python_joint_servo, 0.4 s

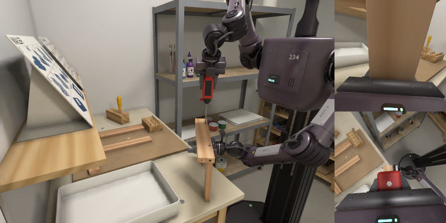R joints 152 -1 -137 101 -73 64 -84, 403 -126 389, -21 -35 -91, -88 48 1, 42. L joints 37 2 -119 69 70 -26 -134, 449 -167 85, 86 -51 -1, -51 -86 0, 59. Torso joints 786. Base. Camera 861 525 574, -36 -86 -36, -92 39 -1
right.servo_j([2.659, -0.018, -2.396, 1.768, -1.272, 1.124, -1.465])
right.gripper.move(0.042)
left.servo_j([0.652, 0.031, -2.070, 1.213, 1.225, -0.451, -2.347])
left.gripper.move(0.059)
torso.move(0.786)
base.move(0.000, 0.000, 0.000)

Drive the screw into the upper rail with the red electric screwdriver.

right.servo_j([2.635, 0.004, -2.385, 1.774, -1.263, 1.101, -1.419])
right.gripper.move(0.032)
left.servo_j([0.641, 0.020, -2.065, 1.195, 1.242, -0.457, -2.355])
left.gripper.move(0.050)
